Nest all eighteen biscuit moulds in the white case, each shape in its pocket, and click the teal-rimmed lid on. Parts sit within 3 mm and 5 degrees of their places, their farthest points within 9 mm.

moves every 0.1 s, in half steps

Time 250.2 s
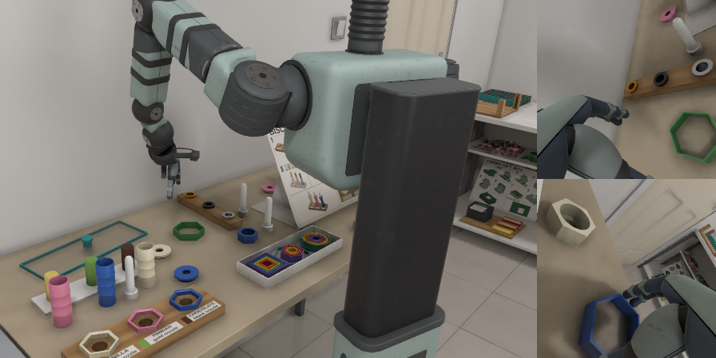C522 R624662660500600500522500598076t512496604i520584606m505583605r491534555e615563586 L444631558500600500502500400081t512509604i520413605m505412605r492466555e447518510

hold
R499496496
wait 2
Rt500504500i500497500m500497500
Rt500506500i500496500m500495500
Rt500506500i500496500m500495500
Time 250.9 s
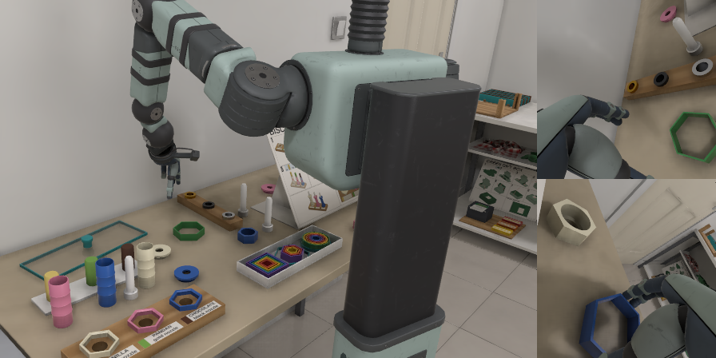C522 R623662659500600500522500598070t513499604i520581606m505581605r491534555e615562586 L444631558500600500502500400081t512509604i520413605m505412605r492466555e447518510

Rt500506500i500496500m500495500
Rt500506500i500496500m500495500
Rt500506500m500495500
Rt500501500i500501500m500499500
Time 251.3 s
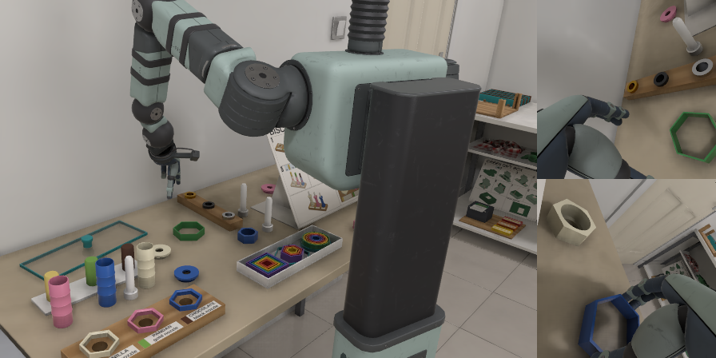C522 R623662659500600500522500598062t513503604i520577606m505577605r491534555e615562586 L444631558500600500502500400081t512509604i520413605m505412605r492466555e447518510

Rt500506500i500499500m500498500
Rt500511500i500497500m500496499r500500498
Rt500514500i500495500m500494499
Rr500500497
Ri500494501m500492500
